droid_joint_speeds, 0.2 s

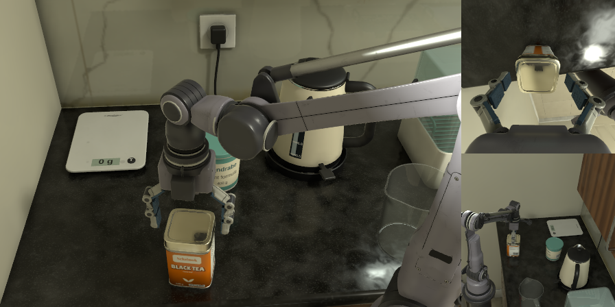R joints -7 0 119 0 90 -117, 351 45 116, 0 0 -100, -83 -56 -1, 100. Camera -45 426 714, 49 -60 -63, -77 -64 1

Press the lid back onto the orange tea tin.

[0.00, -0.19, -0.51, 0.00, 0.00, 0.00, 0.06]
